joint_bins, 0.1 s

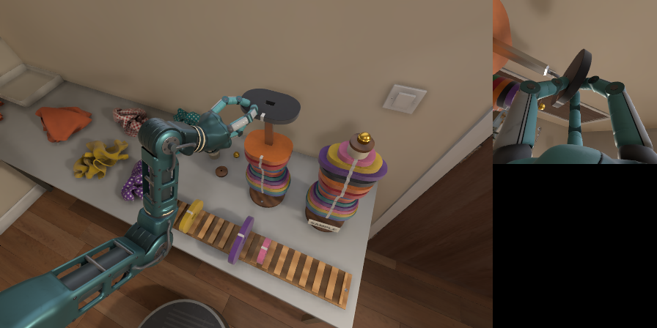R joints 12 42 109 -13 -104 9, 680 -202 1276, 87 -50 -2, 1 -1 100, 15, tips 0 -19 151, 13 7 150, -12 7 150. Torso joints 732. Base. Camera 246 -358 1692, 53 22 -82, 30 -95 -6

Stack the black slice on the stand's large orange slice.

128 128 128 128 128 128 1 128 128 128 129 128 128 128 128 128 128 128 128 128
